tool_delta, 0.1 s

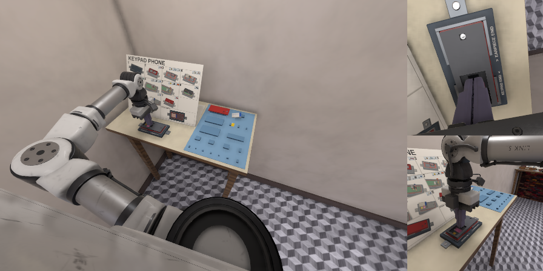R -276 490 497, 0 100 0, -34 0 -94, 0. Camera 530, 0 77 64, 100 0 0

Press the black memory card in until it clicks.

R500500500500500500499
